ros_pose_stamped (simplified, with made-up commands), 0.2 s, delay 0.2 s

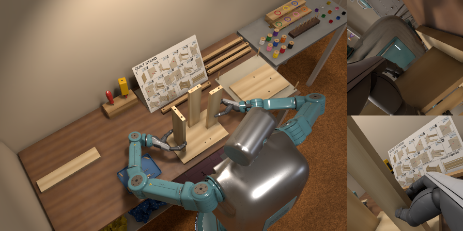R 440 -129 953, 1 96 -28, 100 -1 0, 11, tips 15 34 124, 20 60 125, 4 60 125. L 441 107 948, 0 -100 -1, 100 0 0, 84, tips 17 2 125, 22 -96 126, 5 -97 126. Base. Camera -157 521 2397, 43 -28 -86, -57 -82 -2
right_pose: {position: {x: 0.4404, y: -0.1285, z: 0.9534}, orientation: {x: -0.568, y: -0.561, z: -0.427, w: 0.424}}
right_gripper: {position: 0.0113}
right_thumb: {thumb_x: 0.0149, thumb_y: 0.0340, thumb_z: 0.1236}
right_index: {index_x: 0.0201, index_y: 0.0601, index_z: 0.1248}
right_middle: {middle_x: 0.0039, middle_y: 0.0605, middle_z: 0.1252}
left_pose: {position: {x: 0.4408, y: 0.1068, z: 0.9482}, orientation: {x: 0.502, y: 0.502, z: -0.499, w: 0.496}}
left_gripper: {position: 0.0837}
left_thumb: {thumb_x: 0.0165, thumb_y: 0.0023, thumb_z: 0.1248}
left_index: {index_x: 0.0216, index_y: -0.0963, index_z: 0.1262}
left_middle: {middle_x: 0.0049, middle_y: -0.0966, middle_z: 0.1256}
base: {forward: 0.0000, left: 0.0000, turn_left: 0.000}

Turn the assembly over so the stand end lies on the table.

right_pose: {position: {x: 0.4393, y: -0.1289, z: 0.9485}, orientation: {x: -0.563, y: -0.560, z: -0.434, w: 0.426}}
right_gripper: {position: 0.0000}
right_thumb: {thumb_x: 0.0206, thumb_y: 0.0732, thumb_z: 0.1023}
right_index: {index_x: 0.0200, index_y: 0.0344, index_z: 0.1124}
right_middle: {middle_x: 0.0048, middle_y: 0.0441, middle_z: 0.1171}
left_pose: {position: {x: 0.4398, y: 0.1073, z: 0.9464}, orientation: {x: 0.511, y: 0.501, z: -0.490, w: 0.498}}
left_gripper: {position: 0.0688}
left_thumb: {thumb_x: 0.0134, thumb_y: -0.0457, thumb_z: 0.1198}
left_index: {index_x: 0.0201, index_y: -0.0650, index_z: 0.1262}
left_middle: {middle_x: 0.0049, middle_y: -0.0830, middle_z: 0.1255}
